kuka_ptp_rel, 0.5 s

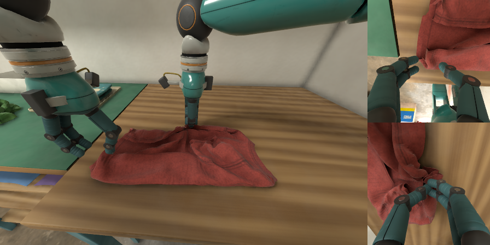R joints 84 21 -75 70 79 -83 63, 493 16 44, 0 0 -100, 100 4 0, 0, tips 0 -3 146, 12 6 147, -12 4 147. L joints 71 67 -74 125 -101 80 -14, 352 207 68, -1 1 -100, 4 -100 -1, 40, tips 0 29 145, 12 -28 146, -12 -28 146. Torso joints 483. Base. Head 6 36. Camera 195 9 255, 81 8 -58, 10 -100 0

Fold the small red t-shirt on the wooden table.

R: PTP_REL {A1 0.24, A2 0.66, A3 0.23, A4 1.20, A5 0.24, A6 -0.47, A7 -0.46}
L: GRIP(40.4)
